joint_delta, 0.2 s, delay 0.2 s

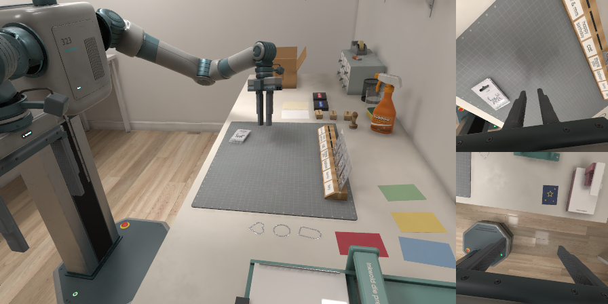R joints 13 111 -20 128 -77 73 -150, 366 -507 242, 0 0 -100, 0 -100 0, 128. L joints 47 35 -36 92 69 -100 96, 646 236 87, 3 -32 -95, 85 -48 19, 28. Torso joints 692. Base. Camera 773 -828 564, -22 84 -49, 97 22 -7

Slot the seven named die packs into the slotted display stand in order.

R499499501499499501500500 L348577619510657515600500 B500500500
